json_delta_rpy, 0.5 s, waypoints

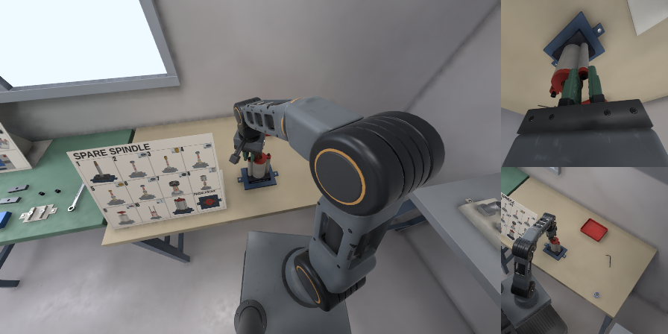R 406 211 155, 0 0 -100, 18 98 -1, 15. Base. Head 5 54. Camera 13 173 633, 58 5 -81, 9 -100 0

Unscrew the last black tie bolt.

{"arm": {"position": {"x": 0.1, "y": -0.5, "z": 0.0}, "rotation": {"roll": 0.2, "pitch": 0.0, "yaw": 4.8}, "grip": 0.00}, "base": {"forward": 0.1, "left": 0.0, "turn_left": 0.0}}
